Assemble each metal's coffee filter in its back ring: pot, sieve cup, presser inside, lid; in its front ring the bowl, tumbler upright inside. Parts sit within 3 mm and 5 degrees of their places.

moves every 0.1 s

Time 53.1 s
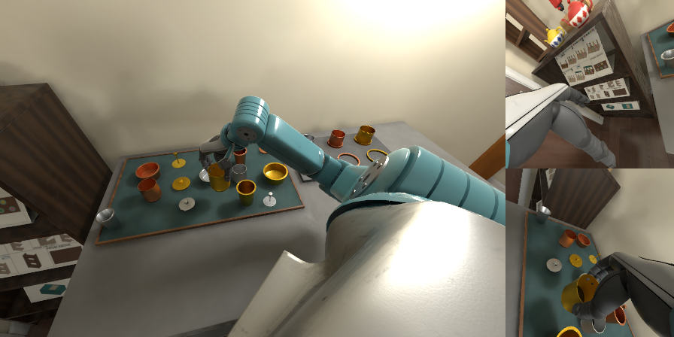C545 R476595343500600500420500560051t516512624i521578626m504578626e555588325 L373576243500600500578500438096t515512623i521394624m504394625e391526154 E448545

R539473520500510500500e530477509
R546482524500511500500e540479500
R549488526500511500500e537490490
R551494526500512500500e529502481
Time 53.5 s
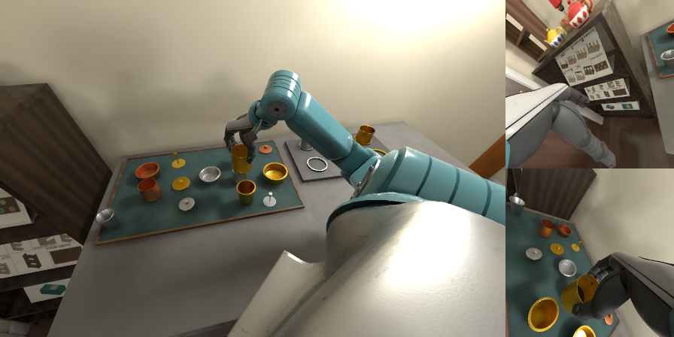C545 R493587352499600500430499572051t516512624i522578626m504578626e568582325 L373576243500600500578500438096t515512623i521394624m504394625e391526154 E448545

R551498527500513499500
R551500527500514499500
R552501527500514499500
R552500527500514499500
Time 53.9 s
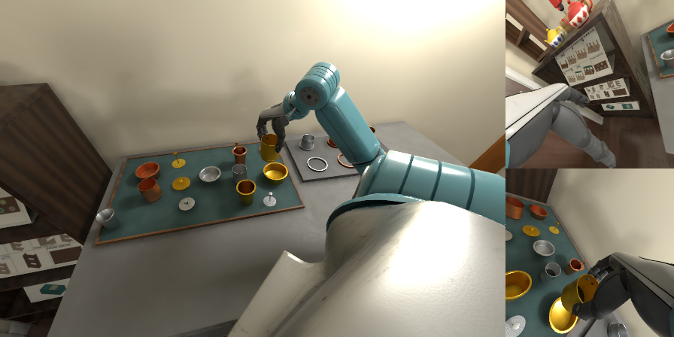C545 R515586363499600500445500584051t516512624i522578626m504578626e576585316 L373576243500600500578500438096t515512623i521394624m504394625e391526154 E448545

R552500527500514499500
R551500527500514499500
R552500527500514499500
R552500527500515499500
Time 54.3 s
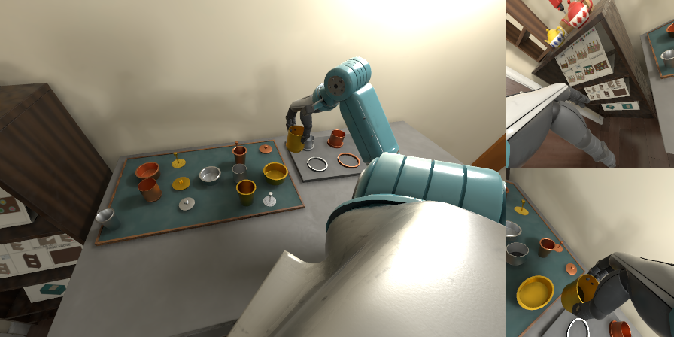C545 R536585374500600500462500593051t516512624i522578626m504578626e580585311 L373576243500600500578500438096t515512623i521394624m504394625e391526154 E448545

R552501527500515499500
R552501527500515499500
R551500527500514499500
R551500527501514499500
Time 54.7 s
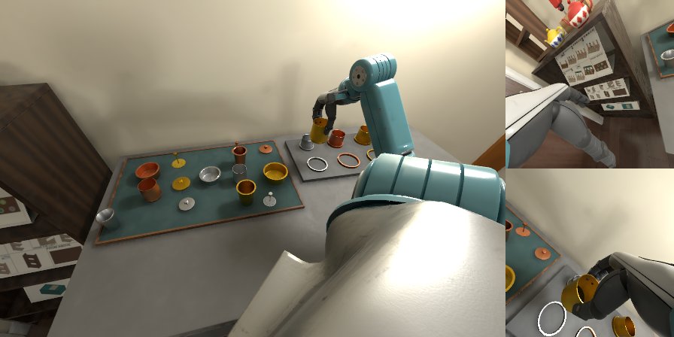C545 R557585385500600499482500598051t516512624i522578626m504578626e583583311 L373576243500600500578500438096t515512623i521394624m504394625e391526154 E448545

R552500528501514499500
R552500527500514499500
R552500527500514499500
R552501527500513499500
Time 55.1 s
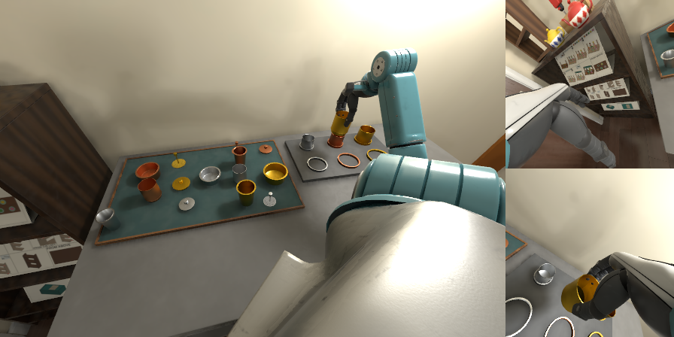C545 R579585396500600500502500600051t516512624i522578626m504578626e584578314 L373576243500600500578500438096t515512623i521394624m504394625e391526154 E448545

R552500527501513499500
R552500527501512499500
R551501527500512499500
R549503526500511499500
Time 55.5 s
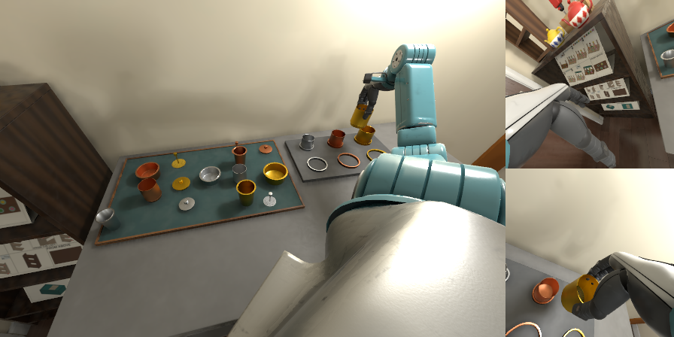C545 R600585407499600499519501598051t516512624i522578626m504578626e586569321 L373576243500600500578500438096t515512623i521394624m504394625e391526154 E448545

R546506524501510499500
R536514518501508499500
R524520512500506498500
R512521506500504498500t502517498i498489498m501493498
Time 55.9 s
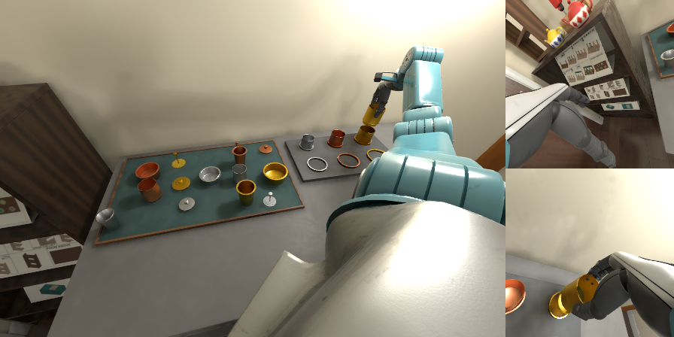C545 R615590415499600500530501595051t516512624i522578626m504578626e585559327 L373576243500600500578500438096t515512623i521394624m504394625e391526154 E448545

R505516503
R501511500
hold
hold
